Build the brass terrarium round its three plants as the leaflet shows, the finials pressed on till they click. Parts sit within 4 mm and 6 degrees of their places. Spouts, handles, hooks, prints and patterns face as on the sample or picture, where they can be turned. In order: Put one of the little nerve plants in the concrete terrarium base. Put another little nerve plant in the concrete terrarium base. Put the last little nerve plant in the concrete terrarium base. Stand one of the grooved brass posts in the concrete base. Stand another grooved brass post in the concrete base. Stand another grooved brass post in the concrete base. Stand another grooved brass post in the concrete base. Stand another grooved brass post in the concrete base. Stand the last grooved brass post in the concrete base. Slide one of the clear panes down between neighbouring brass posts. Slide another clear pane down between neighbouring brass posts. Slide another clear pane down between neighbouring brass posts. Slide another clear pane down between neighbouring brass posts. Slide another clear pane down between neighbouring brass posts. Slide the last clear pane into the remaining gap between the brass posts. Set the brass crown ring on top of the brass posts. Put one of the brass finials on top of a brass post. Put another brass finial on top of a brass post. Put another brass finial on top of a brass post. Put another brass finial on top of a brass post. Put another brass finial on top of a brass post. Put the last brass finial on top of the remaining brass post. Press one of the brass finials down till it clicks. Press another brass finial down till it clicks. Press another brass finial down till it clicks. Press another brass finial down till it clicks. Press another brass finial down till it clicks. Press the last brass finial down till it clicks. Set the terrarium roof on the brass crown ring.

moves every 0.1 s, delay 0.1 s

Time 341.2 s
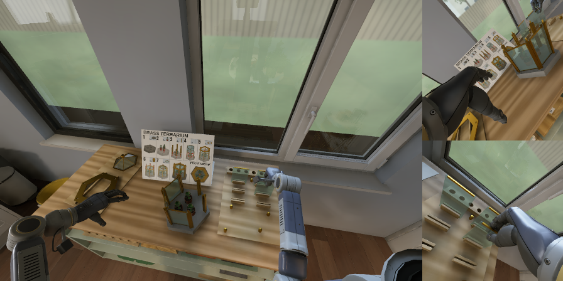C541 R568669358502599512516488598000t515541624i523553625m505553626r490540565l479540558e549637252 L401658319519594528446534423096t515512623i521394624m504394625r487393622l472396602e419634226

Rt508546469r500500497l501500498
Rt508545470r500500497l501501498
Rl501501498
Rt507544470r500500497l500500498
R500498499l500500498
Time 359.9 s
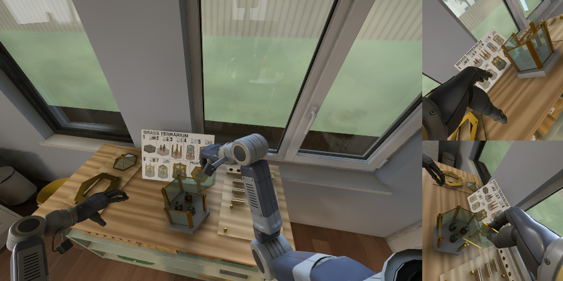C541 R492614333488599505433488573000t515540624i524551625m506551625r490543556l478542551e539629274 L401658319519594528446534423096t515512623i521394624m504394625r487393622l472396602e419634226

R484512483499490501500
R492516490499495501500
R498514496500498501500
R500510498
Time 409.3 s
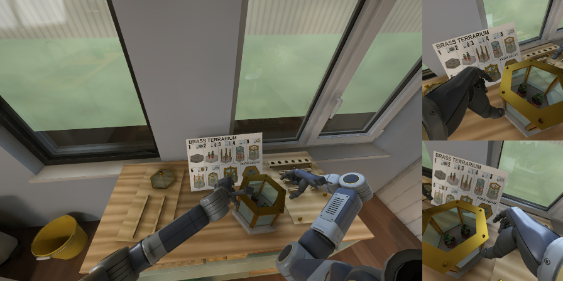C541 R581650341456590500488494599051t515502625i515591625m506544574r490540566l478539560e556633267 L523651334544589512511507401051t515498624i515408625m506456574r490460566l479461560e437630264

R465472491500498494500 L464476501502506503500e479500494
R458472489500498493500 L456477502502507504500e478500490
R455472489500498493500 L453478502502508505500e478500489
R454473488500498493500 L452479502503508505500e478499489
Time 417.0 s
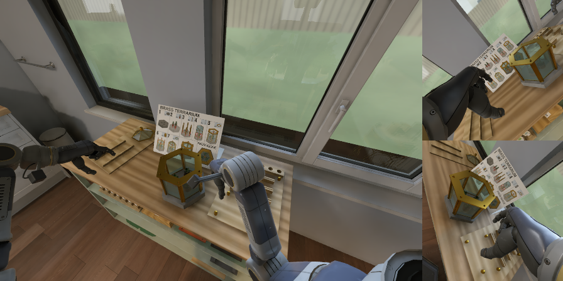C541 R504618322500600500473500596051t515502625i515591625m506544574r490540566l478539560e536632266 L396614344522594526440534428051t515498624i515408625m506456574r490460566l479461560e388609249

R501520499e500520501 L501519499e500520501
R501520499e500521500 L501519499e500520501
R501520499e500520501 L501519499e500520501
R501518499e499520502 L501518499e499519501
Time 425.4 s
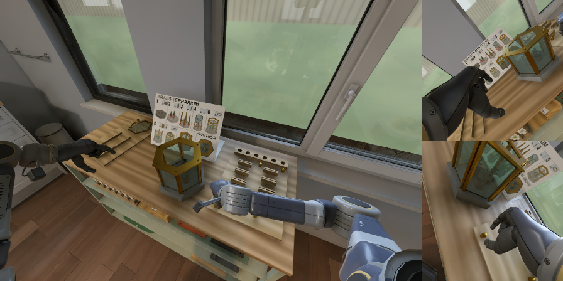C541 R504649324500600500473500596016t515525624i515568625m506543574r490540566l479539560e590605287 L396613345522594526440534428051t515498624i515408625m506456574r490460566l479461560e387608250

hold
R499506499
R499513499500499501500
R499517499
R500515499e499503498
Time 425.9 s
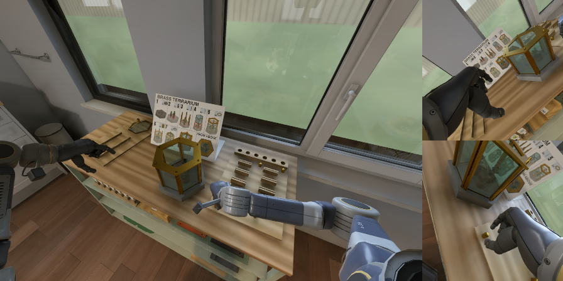C541 R504653324500600500473500596016t515525624i515568625m506543574r490540566l479539560e590607285 L396613345522594526440534428051t515498624i515408625m506456574r490460566l479461560e387608249

R500509499
hold
R501500499
hold
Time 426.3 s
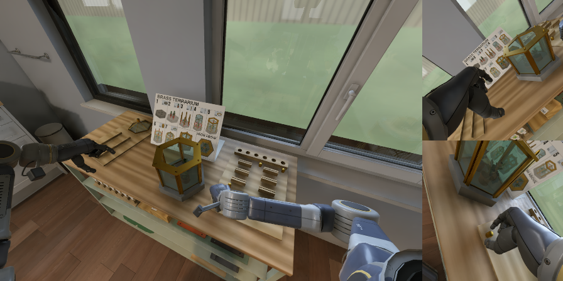C541 R504656324499600500472500596016t515525624i515568625m506543574r490540566l479539560e590607285 L396613345522594526440534428051t515498624i515408625m506456574r490460566l479461560e387608250

Rt500505500i500497500
R501500498i500496500
R501500498500501499500t500505500i500496500
Rt500504500i500496500
Rt500504500i500496500
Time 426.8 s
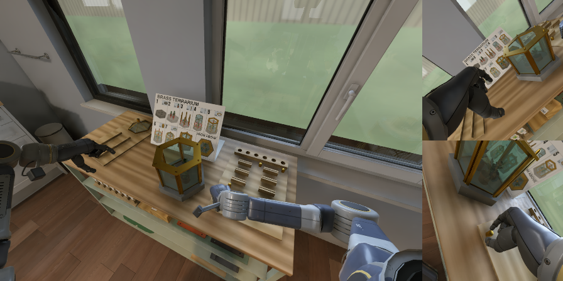C541 R504656323500600500473500596009t515530624i515564625m506543574r490540566l479539560e590607286 L396613345522594526440534428051t515498624i515408625m506456574r490460566l479461560e387608250

Rt500504500i500496500
Rt500504500i501495500
Rt500503499i500496499
R501500499t501509497i502491497m500500497r500500498l500500498
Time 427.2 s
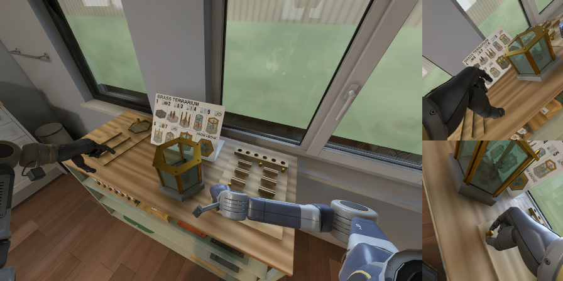C541 R504656323500600500473500596005t515533625i516561626m506543574r490540566l479539560e589607286 L396613345522594526440534428051t515498624i515408625m506456574r490460566l479461560e387608250

Rt501516494i502485494r500500497
Rt502517494m500500497l501500497
Ri502485495m500500497r500500497
R501498499t501513496i502487496m500500497r500500497l501501497
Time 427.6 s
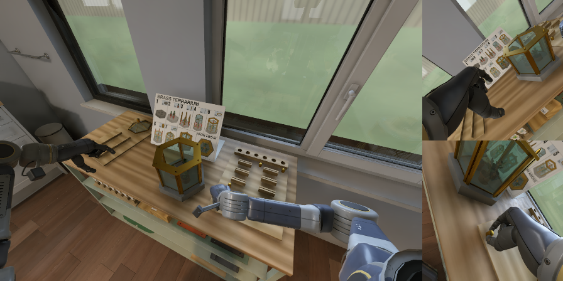C541 R504657323500600500473500596002t515535624i516560625m506544571r490540563l479539557e589607286 L396613345522594526440534428051t515498624i515408625m506456574r490460566l479461560e387608250

R501496499t501512496i502488496m500500497r500500497
R501491500t501511497i502488496m500500497r500500497l500500498
R500485499t501510497i502489496m500500497r500500497l500500498
R500477499m500500497l500500498
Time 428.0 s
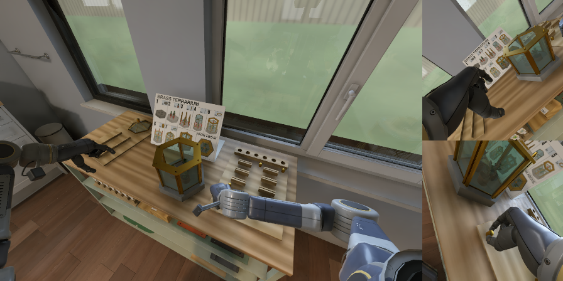C541 R504654323500600500473500596003t515534624i516560625m506544567r491540560l479540554e589607286 L396613345522594526440534428051t515498624i515408625m506456574r490460566l479461560e387608250

R500469500i501490497m500500497r499501498l500501498e498488511
R498461501t501510497m500500497e495484516
R495455503m500501498l500501499e491482520
R491451506r500501499l500501499e485479525
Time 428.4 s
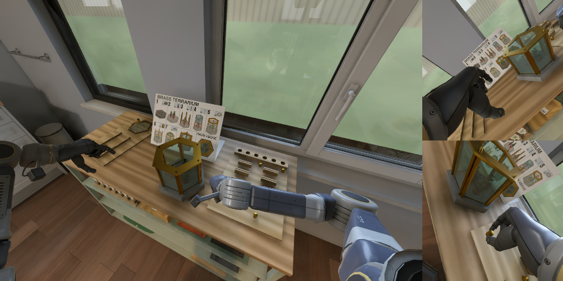C541 R502637324500600500473500596003t515534624i516560625m506544563r490541557l479541552e587601293 L396613345522594526440534428051t515498624i515408625m506456574r490460566l479461560e387608250

R486449510m500501499e479476528
R481452514r500501499e473474528
R475456518e469473527
R470461522e465473524
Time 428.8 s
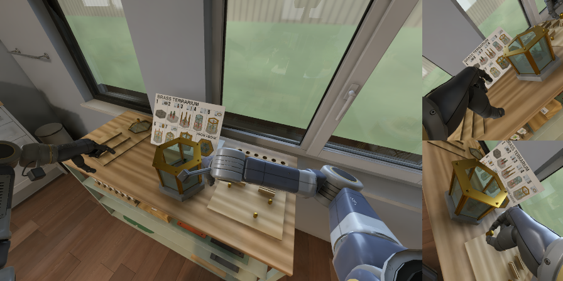C541 R496618329500600500473500596004t515534624i516560625m507545563r490542556l478542551e580592302 L396613345522594526440534428051t515498624i515408625m506456574r490460566l479461560e387608249

R466467525500501500500i502491497r500502499e462474521
R462474527e460476517
R460480529
R459486531
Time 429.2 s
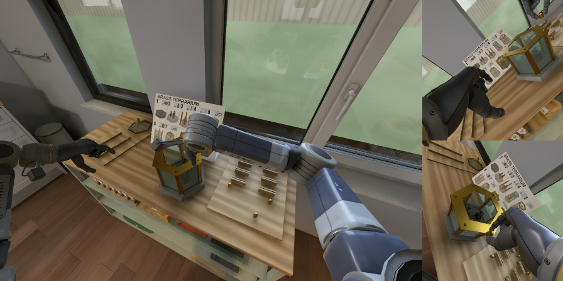C541 R478604343501600499474501597004t515534624i516560625m507545562r490543556l478542551e559578313 L396613345522594526440534428051t515498624i515408625m506456574r490460566l479461560e387608249

R458491532
R458493532501501501500
R458495532e455484498
R460499531e455483495
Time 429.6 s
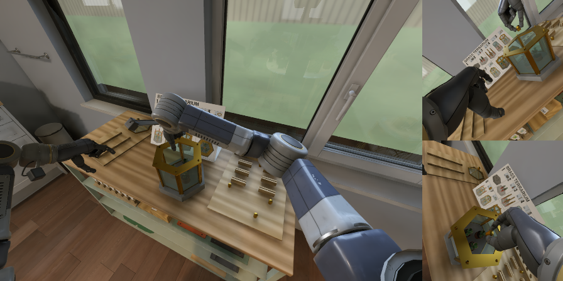C541 R458601357501600499475501597004t515534624i516560625m507545562r490543556l478542551e539572313 L396613345522594526440534428051t515498624i515408625m506456574r490460566l479461560e388608249

R463503529t502509497
R470510524
R478515518
R489517511
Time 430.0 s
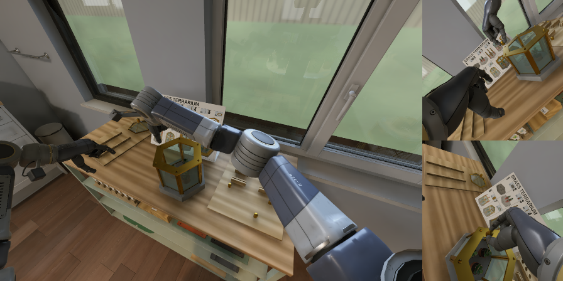C541 R445604366501600499475501597004t516534624i516560625m507545562r490543556l478542551e525568310 L396613345522594526440534428051t515498624i515408625m506456574r490460566l479461560e388608249

R497516505
R501512501501501500500
R502506500
hold
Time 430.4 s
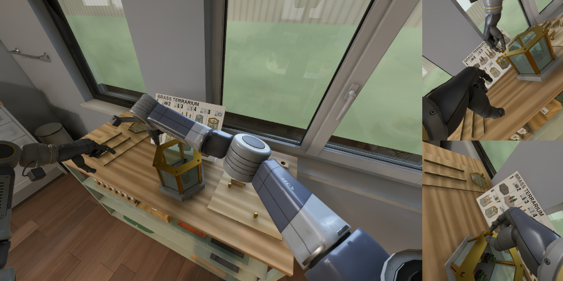C541 R443609369501600499476501597004t516534624i516560625m507545562r490543556l478542551e520570308 L396613345522594526440534428051t515498624i515408625m506456574r490460566l479461560e388608249

R502500499
hold
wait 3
R502499498
hold
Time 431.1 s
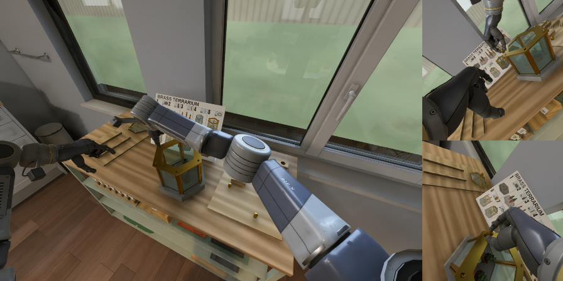C541 R443610369501600500476500597004t516534624i516560625m507545562r490543556l478542551e520570308 L396613345522594526440534428051t515498624i515408625m506456574r490460566l479461560e388608249

hold
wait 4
R502500499
R502501500
R502502500
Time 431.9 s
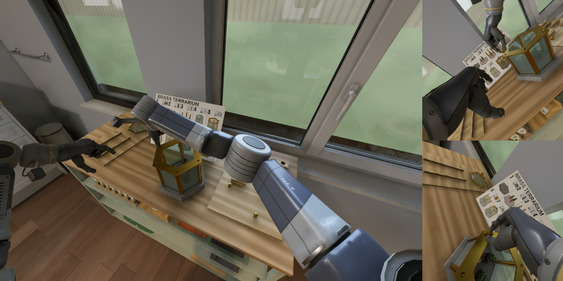C541 R443610369501600500476500597004t516534624i516560625m507545562r490543556l478542551e520570308 L396613345522594526440534428051t515498624i515408625m506456574r490460566l479461560e388608249

R502502499
R502501499
R502501499
R502502499
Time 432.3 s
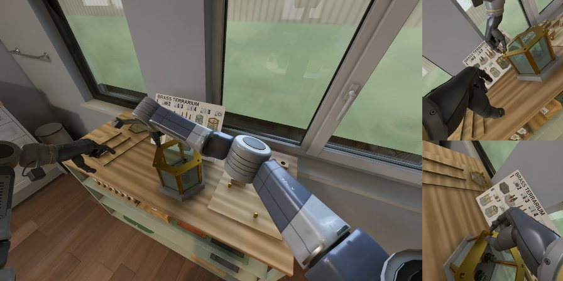C541 R444611369501600500476500597004t516534624i516560625m507545562r490543556l478542551e521571308 L396613345522594526440534428051t515498624i515408625m506456574r490460566l479461560e388608249

R501503499
R501503499
R501503498
R502503499
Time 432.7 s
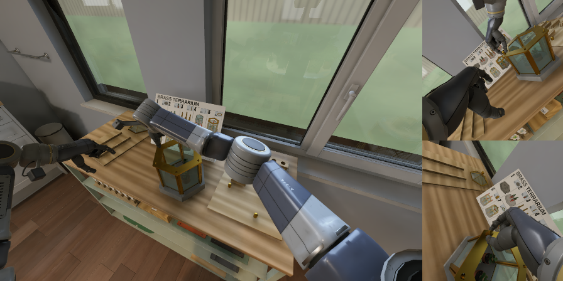C541 R443613369501600500476500597004t516534624i516560625m507545562r490543556l478542551e521572308 L396613345522594526440534428051t515498624i515408625m506456574r490460566l479461560e388608249

R502503499
hold
hold
hold
hold
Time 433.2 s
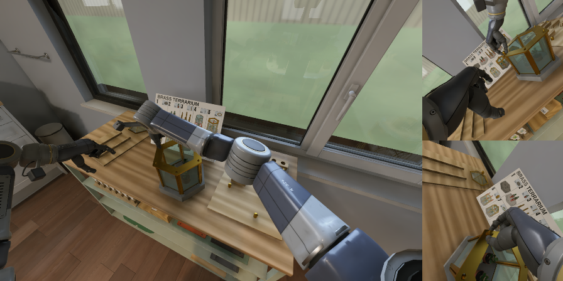C541 R443614369500600500476500597004t516534624i516560625m507545562r490543556l478542551e521572308 L396613345522594526440534428051t515498624i515408625m506456574r490460566l479461560e388608249

Rt501504499i500495499
R501499499t500499500i500500501
R501498499t500499500i500502500
R501496499t500498500i500503500
R502492498t500497500i500504499
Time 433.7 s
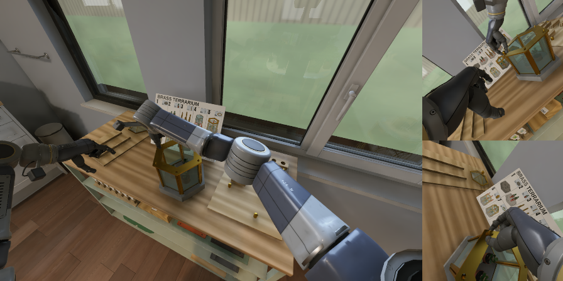C541 R443613369501600500476500597006t516532624i516562626m507545562r490543556l478542551e520572308 L396613345522594526440534428051t515498624i515408625m506456574r490460566l479461560e388608249

R502486498t500494500i500505500m500500502r500499502l500499501
R503479498500499500500i499504500m500498507r500496504l501497503
R506474496500498500500m500498507r500499505l500498505
R517475490500493500500m500499507r500499503l500499503e524494509
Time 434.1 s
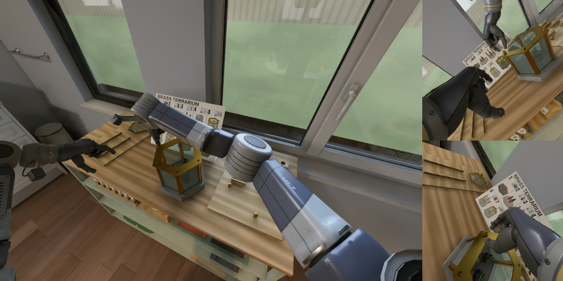C541 R445605369501600500474500597014t516526624i515567625m507543568r490541559l479539554e522569309 L396613345522594526440534428051t515498624i515408625m506456574r490460566l479461560e388608249

R529480484500488501500i500501500m500499504r500501505l500500502e543501514
R539489479500485501500m500500502l501500502
R544497476500483500500m500500502
R545503475500482500500t499499500r500500502l500500502
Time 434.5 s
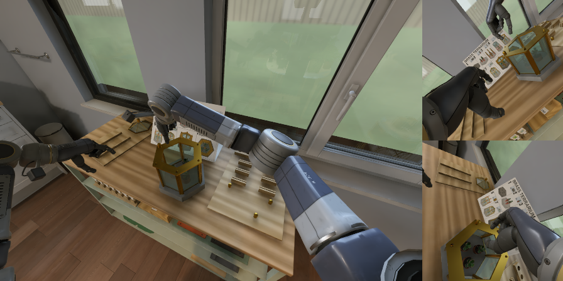C541 R459600360500600501455499589015t516526624i515569625m507543572r490541564l479539557e543572314 L396613345522594526440534428051t515498624i515408625m506456574r490460566l479461560e388608249

R545506474499482500500m500501502l500500502
R545509474499482500500r500499501e552520492
R545511474499482500500r500499501l500500502
R545513474499481500500
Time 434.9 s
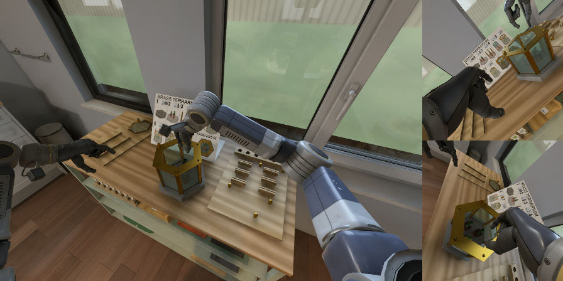C541 R476603351500600501435499576016t515525624i515569625m507543574r490541565l479539559e561579312 L396613345522594526440534428051t515498624i515408625m506456574r490460566l479461560e388608249

R546514474499481500500
R546515474500482500500
R545515475500482500500e541520471
R545516475499481499500
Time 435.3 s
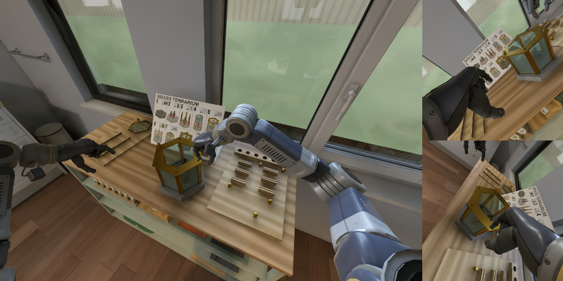C541 R495609340499600501417499556016t515525624i515569625m507544574r490540566l478539560e580590302 L396613345522594526440534428051t515498624i515408625m506456574r490460566l479461560e387608249

R545518475499481499500
R544519475499482500500
R543520475499483500500
R542523476499483500500
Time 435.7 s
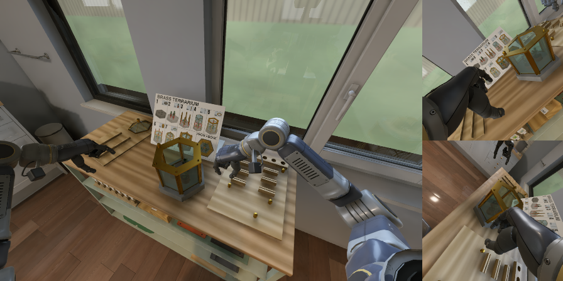C541 R516618329500600500404500529016t515525624i515569625m507544574r490540566l478539560e597602283 L396613345522594526440534428051t515498624i515408625m506456574r490460566l479461560e387608249

R541525477500483500500e517516462
R540527477500483500500
R538530478499484499500
R533533481499487499500
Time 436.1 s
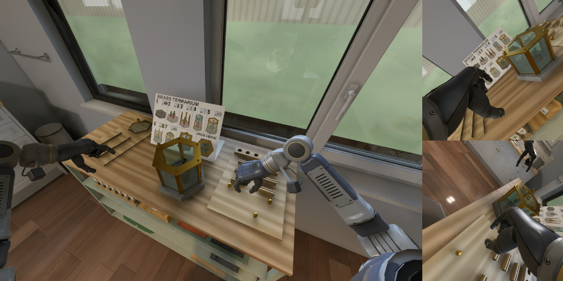C541 R533630319500600500400500504016t515525624i515569625m507544574r490540566l478539560e603609266 L396613345522594526440534428051t515498624i515408625m506456574r490460566l479461560e387608250

R527534485500489500500
R520533489500491500500
R513530492500494499500e499506485
R507524495
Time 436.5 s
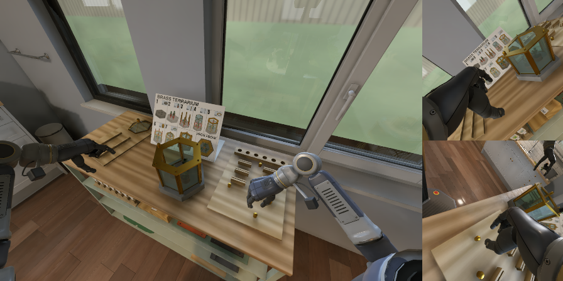C541 R542644314500600500400500491016t515525624i515569625m507544574r490540566l478539560e602614255 L396613345522594526440534428051t515498624i515408625m506456574r490460566l479461560e387608250

R504517498500499500500
R501510499
R500504499
hold
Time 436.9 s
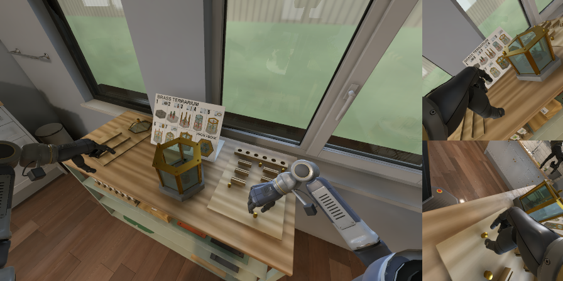C541 R543649314499600500401499490016t515525624i515569625m507544574r490540566l478539560e601616253 L396613345522594526440534428051t515498624i515408625m506456574r490460566l479461560e387608250

R501500499
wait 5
R499500500
hold
hold
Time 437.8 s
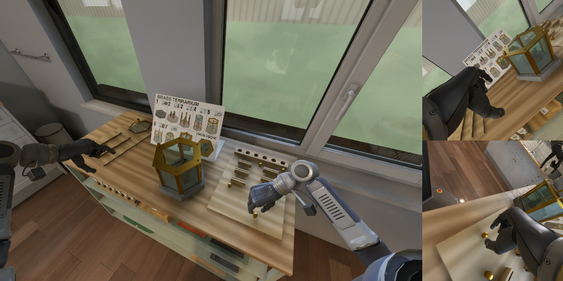C541 R542650314500600500401500490016t515525624i515569625m507544574r490540566l478539560e601616254 L396613345522594526440534428051t515498624i515408625m506456574r490460566l479461560e387608250

hold
R500506497
R499513496500500499500
R499516497
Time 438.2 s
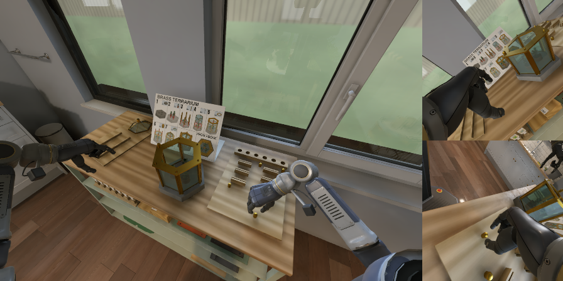C541 R542651313500600500401500490016t515525624i515569625m507544574r490540566l478539560e601616253 L396613345522594526440534428051t515498624i515408625m506456574r490460566l479461560e387608250

R499514499
R500509499
hold
hold
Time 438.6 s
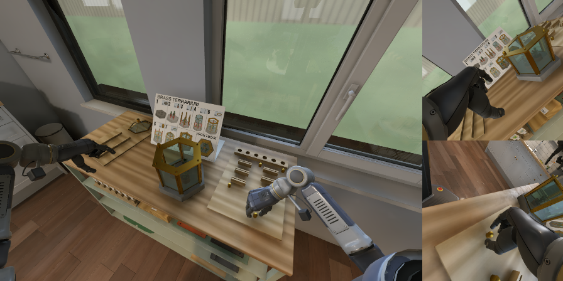C541 R542657313500600500401500490016t515525624i515569625m507544574r490540566l478539560e599618251 L396613345522594526440534428051t515498624i515408625m506456574r490460566l479461560e387608250

hold
R500499500t500504500i499495500
R500499500501499501500
Ri500495500
R500500499t500503501i501494500
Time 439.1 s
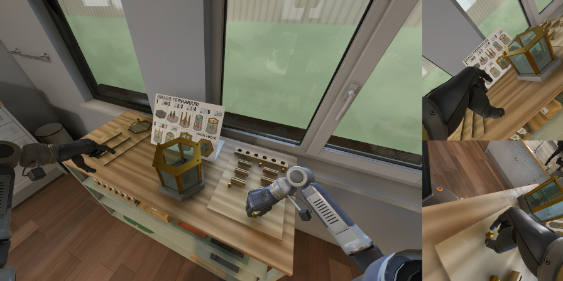C541 R542657313500600501401500489010t515529624i515564626m507544574r490540566l478539560e599618251 L396613345522594526440534428051t515498624i515408625m506456574r490460566l479461560e387608250

Rt500503501i501494500
Rt500504500i501494500
Rt500506500
Rt501507498i501494498l501500499
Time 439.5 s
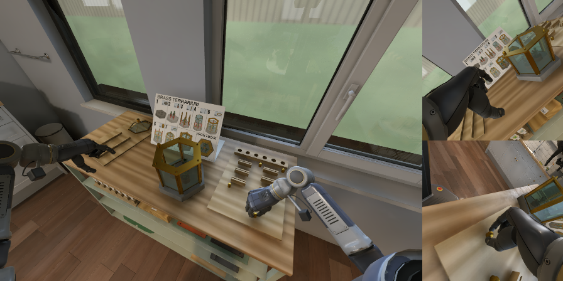C541 R542657313500600501401500489006t515531625i516559626m507544574r490540566l478539560e599618251 L396613345522594526440534428051t515498624i515408625m506456574r490460566l479461560e387608250

Rt502513496i502488495m500500497r500500497l501500497
Rt502518493i503482492
Rt501516495i502484494m500500497r500500497l501500497
R501498499t501514495i502486495m500500497r500500497l501500497
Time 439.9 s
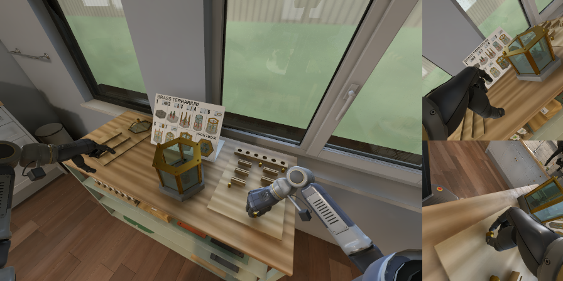C541 R542657313500600501401500489003t515533624i516558625m507544571r490540563l479539557e599618251 L396613345522594526440534428051t515498624i515408625m506456574r490460566l479461560e387608250

R501496499t501513496i502488496m500500497
R500491499t502512496i502488496m500500497r500500497l500500498
R499485499t502511497i502489496m500500497r500500497l500500498
R497477500m500500497l500500498
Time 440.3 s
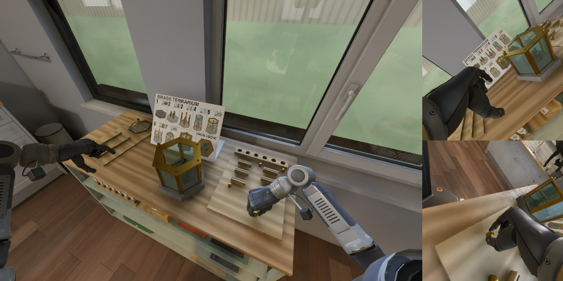C541 R542654313500600501401500489004t515533624i516559625m507544568r491540560l479539554e599618252 L396613345522594526440534428051t515498624i515408625m506456574r490460566l479461560e387608250

R494471502t501510497m500500497r499501498l500501498e507489516
R485466505i501490497m500500497r499501498e506486525
R475464508e502485533
R466465510500501500500m500501498r500501499l500501499e496484540
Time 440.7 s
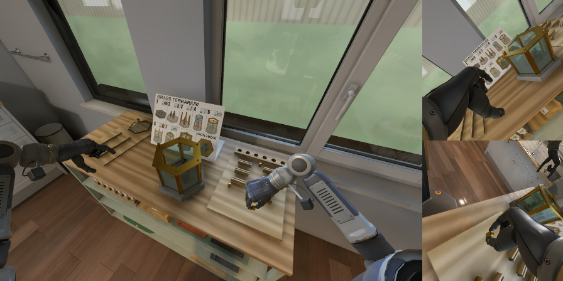C541 R535639316500600501401500489004t515532624i516559625m507544564r490541557l479540552e602612262 L396613345522594526440534428051t515498624i515408625m506456574r490460566l479461560e387608250

R460467512
R457469513r500501499l500501499
R455471514
R454474515
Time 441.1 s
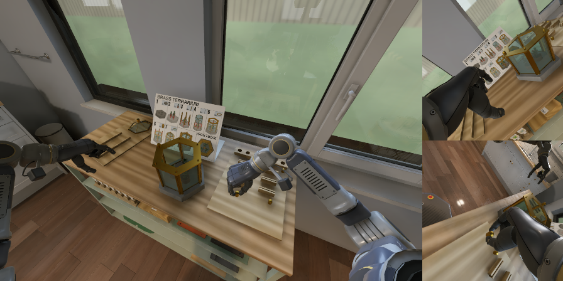C541 R516625322500600500401500490004t515532624i516559626m507545563r490542556l478541551e596604282 L396613345522594526440534428051t515498624i515408625m506456574r490460566l479461560e387608249

R454476514t501509497r500502499e474477542
R454477514e471476539
R453477515e466477535
R452478515500501501500e462478531
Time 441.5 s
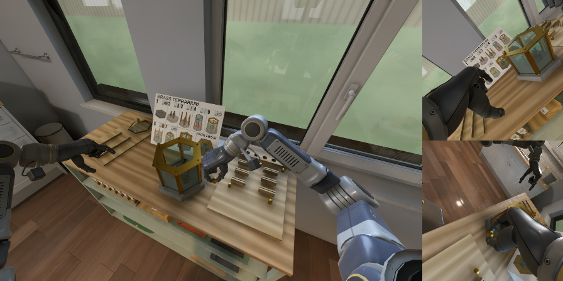C541 R498616328500600500401500490005t515532624i516558625m507545563r490543556l478541551e587596296 L396613345522594526440534428051t515498624i515408625m506456574r490460566l479461560e387608249

R452479515e460476528
R452481515
R452481515
R452483516
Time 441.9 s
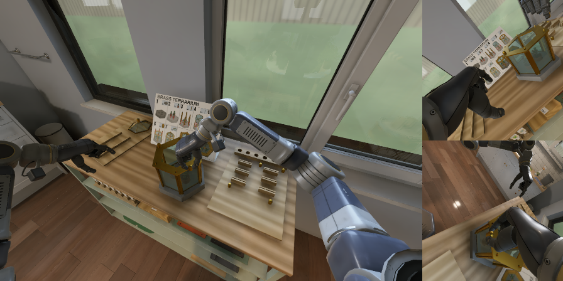C541 R474606336500600499400500491005t515532624i516558625m507545563r490543556l478541551e564584310 L396613345522594526440534428051t515498624i515408625m506456574r490460566l479461560e387608249

R452485516
R453490515e453479506
R456495514e454481502
R464504512501501500500e461489498
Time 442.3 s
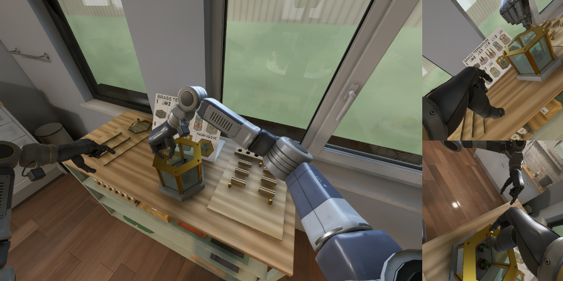C541 R453602343500600499400500491005t515532624i516558625m507545563r490543556l478541551e543575313 L396613345522594526440534428051t515498624i515408625m506456574r490460566l479461560e388608249

R474513509e471497496
R487516505
R497515502501500501500
R501510500
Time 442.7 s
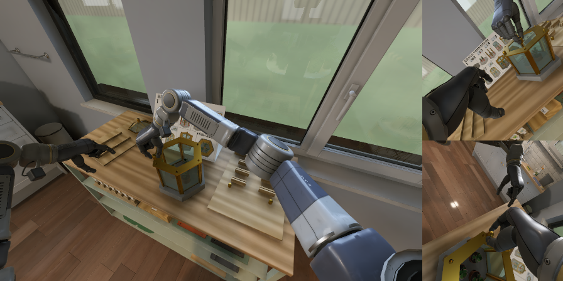C541 R445608345500600500400500491005t515532624i516558625m507545563r490543556l478541551e535575312 L396613345522594526440534428051t515498624i515408625m506456574r490460566l479461560e388608249

R502505499
hold
R501500499
hold
hold
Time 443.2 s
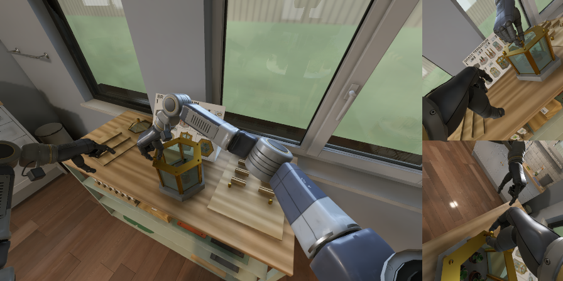C541 R445609346500600500400500491005t515532624i516558625m507545563r490543556l478541551e535576312 L396613345522594526440534428051t515498624i515408625m506456574r490460566l479461560e388608249

hold
hold
R502499498
R503499498
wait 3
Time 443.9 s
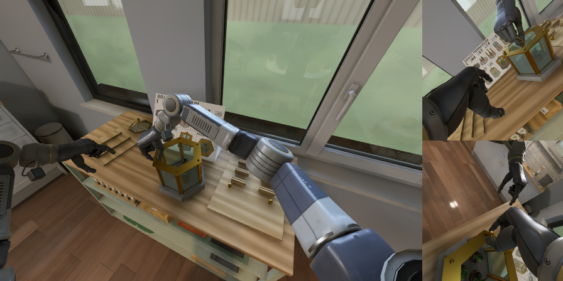C541 R446609345500600500400500491005t515532624i516558625m507545563r490543556l478541551e536576312 L396613345522594526440534428051t515498624i515408625m506456574r490460566l479461560e388608249

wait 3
R501499498
R500500498
R499502498
R499502497
R499502497
